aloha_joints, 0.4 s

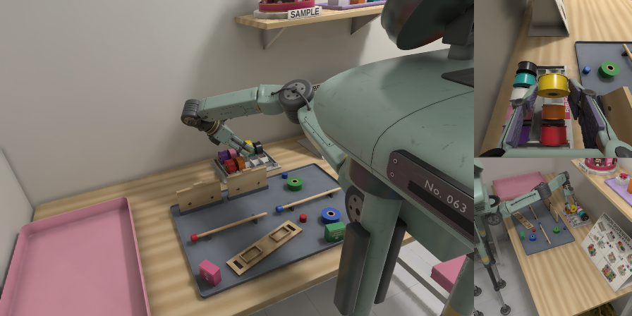R joints 4 109 -116 65 -91 109 136, 828 95 112, 6 -70 -71, -100 -8 0, 54. Torso joints 618. Base. Camera -148 392 668, 83 -23 -51, -30 -95 -7
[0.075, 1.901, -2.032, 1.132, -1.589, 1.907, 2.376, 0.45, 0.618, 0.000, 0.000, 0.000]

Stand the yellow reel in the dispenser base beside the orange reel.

[0.071, 1.845, -2.055, 1.146, -1.614, 1.865, 2.416, 0.36, 0.618, 0.000, 0.000, 0.000]
